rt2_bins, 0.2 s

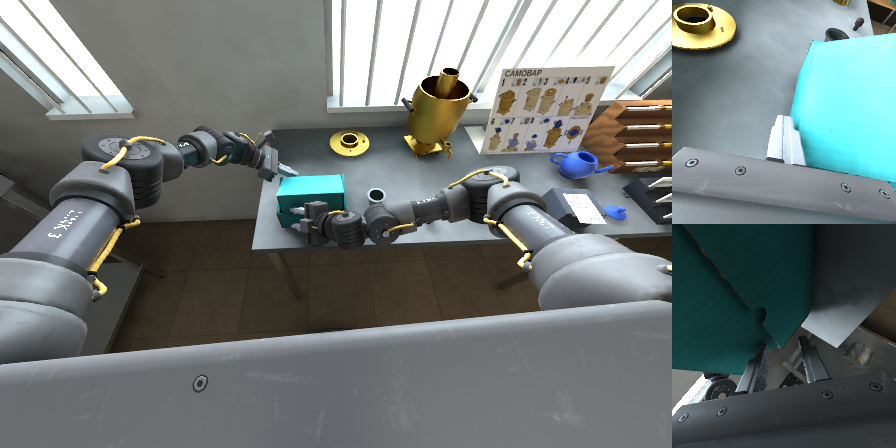R 503 82 870, 55 68 -48, -68 3 -73, 38. L 694 89 859, 3 -78 -63, -100 -4 0, 0. Base. Camera 119 -6 1428, 53 -5 -84, -9 -100 0

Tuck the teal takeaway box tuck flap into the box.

0 122 127 131 128 128 128 167 128 128 128 128 128 128 254 128 128 128
